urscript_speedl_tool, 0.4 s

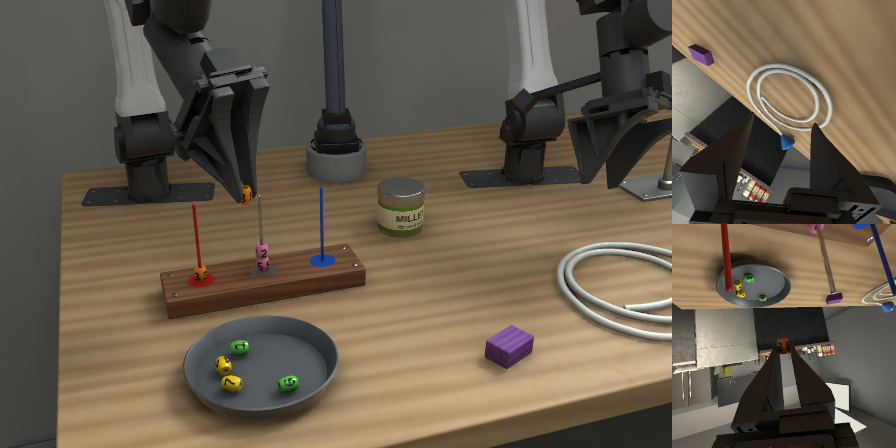R -100 316 716, 52 62 -59, 75 1 66, 15. L 329 367 865, 4 84 -53, 68 37 63, 75. Camera 1277, 0 45 89, 100 1 0

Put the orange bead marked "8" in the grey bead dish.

speedl(in_tool([-0.024, -0.080, 0.117, -0.47, 0.10, -0.41]), a=5) # right
rq_move(217) # right
speedl(in_tool([0.000, 0.000, 0.000, 0.00, 0.00, 0.00]), a=5) # left
rq_move(0) # left
